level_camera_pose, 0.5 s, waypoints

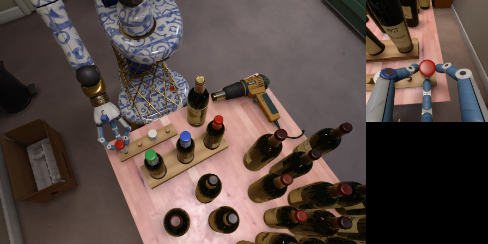R -231 821 271, 31 64 -70, -92 38 -6, 36, tips 0 -26 146, 23 15 146, -21 12 145. Base. Camera 921, -1 92 39, 100 1 0
R442705318531564430408538494036t500500500i500500500m500500500 B500500500

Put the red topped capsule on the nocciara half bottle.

R471673323564563457425540447021t500502499i497496499m500500499
